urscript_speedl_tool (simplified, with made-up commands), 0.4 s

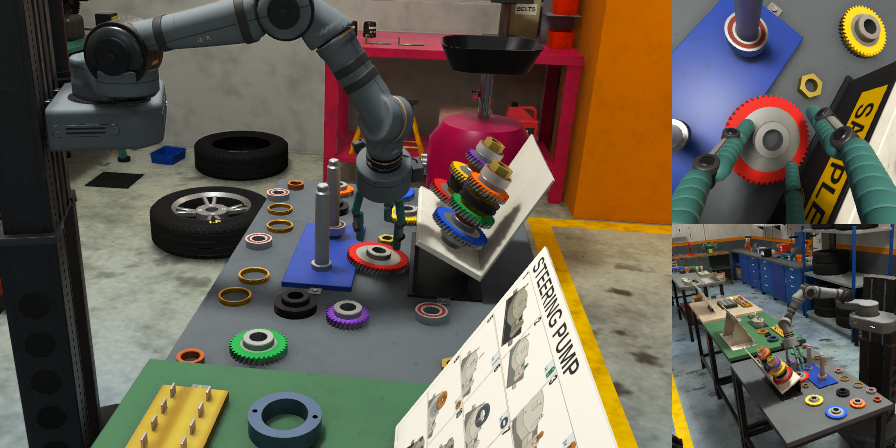R 102 551 1326, 4 88 47, 32 -46 83, 70. Base. Camera 583, 1 38 93, 100 -2 0

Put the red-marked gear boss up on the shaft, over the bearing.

speedl(in_tool([-0.003, -0.008, 0.007, 0.69, 0.00, 0.03]), a=5)
rq_move(127)
set_base([0.000, 0.000, 0.000])
